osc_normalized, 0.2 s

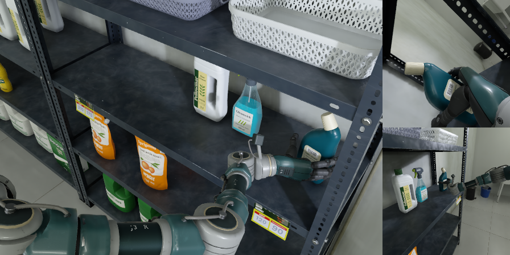R 779 -374 107, 99 -12 0, -12 -99 -1, 96, tips 15 -19 119, 21 112 121, 4 113 122, -12 114 117, -28 111 97. Camera 14 -546 806, 58 47 -66, 63 -78 0

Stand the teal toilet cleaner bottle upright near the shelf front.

[0.065, -0.008, 0.000, 0.000, 0.000, 0.000, -1.00, 0.000, 0.000, 0.000, 0.000, 0.000, 0.000, 0.000, -0.009, 0.007, 0.000, -0.017, 0.012, 0.000, -0.015, 0.007]
